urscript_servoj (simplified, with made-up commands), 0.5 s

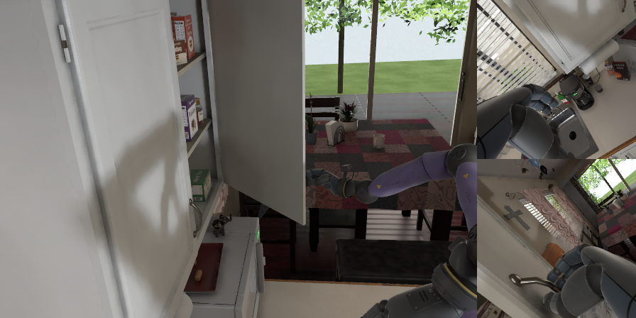R joints 23 121 -65 91 -41 -28 -104, 346 -800 1557, 99 -5 -11, -5 -100 -5, 14, tips 17 25 105, 26 54 107, 7 54 107. L joints 139 7 -83 107 -76 95 -79, 284 -43 1652, 0 0 -100, -100 0 0, 83, tips 17 11 104, 26 -92 107, 7 -92 107. Torso joints 730. Camera 470 421 2147, 6 -92 -38, -100 -4 -6
right: servoj([0.4000, 2.1080, -1.1349, 1.5892, -0.7131, -0.4951, -1.8162])
right: rq_move(212)
right: set_thumb([0.017, 0.025, 0.105])
right: set_index([0.026, 0.054, 0.107])
right: set_middle([0.007, 0.054, 0.107])
left: servoj([2.4218, 0.1220, -1.4482, 1.8635, -1.3319, 1.6506, -1.3770])
left: rq_move(0)
left: set_thumb([0.017, 0.011, 0.104])
left: set_index([0.026, -0.092, 0.107])
left: set_middle([0.007, -0.092, 0.107])
set_torso([0.730])

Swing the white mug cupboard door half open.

right: servoj([0.4491, 2.1552, -1.2103, 1.6528, -0.7532, -0.5251, -1.7791])
right: rq_move(166)
right: set_thumb([0.017, 0.018, 0.105])
right: set_index([0.026, 0.062, 0.107])
right: set_middle([0.007, 0.062, 0.107])
left: servoj([2.4221, 0.1221, -1.4477, 1.8644, -1.3313, 1.6509, -1.3761])
